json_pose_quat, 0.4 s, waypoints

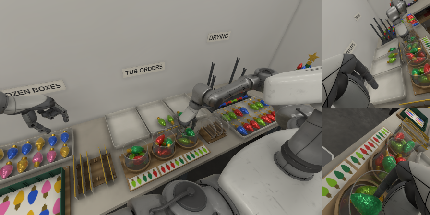R 457 -72 82, 2 -24 -97, -6 97 -24, 23, tips 14 22 134, 17 75 135, 7 48 67, -11 47 60. L 521 480 313, 6 -16 -99, -36 92 -17, 28, tips 14 -21 134, 17 -81 136, 7 -47 80, -11 -44 71. Base. Camera 31 328 685, 69 -37 -62, -46 -89 2
{"right": {"position": [0.457, -0.072, 0.082], "rotation": [0.005, -0.032, 0.992, -0.120], "gripper": 0.023, "thumb": [0.014, 0.022, 0.134], "index": [0.017, 0.075, 0.135], "middle": [0.007, 0.048, 0.067], "ring": [-0.011, 0.047, 0.060]}, "left": {"position": [0.521, 0.480, 0.313], "rotation": [0.016, -0.187, 0.979, -0.085], "gripper": 0.028, "thumb": [0.014, -0.021, 0.134], "index": [0.017, -0.081, 0.136], "middle": [0.007, -0.047, 0.080], "ring": [-0.011, -0.044, 0.071]}, "base": [0.000, 0.000, 0.000]}

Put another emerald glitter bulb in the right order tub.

{"right": {"position": [0.458, -0.072, 0.085], "gripper": 0.027, "thumb": [0.014, 0.018, 0.134], "index": [0.016, 0.079, 0.135]}, "left": {"thumb": [0.013, -0.021, 0.134], "middle": [0.007, -0.047, 0.079]}}
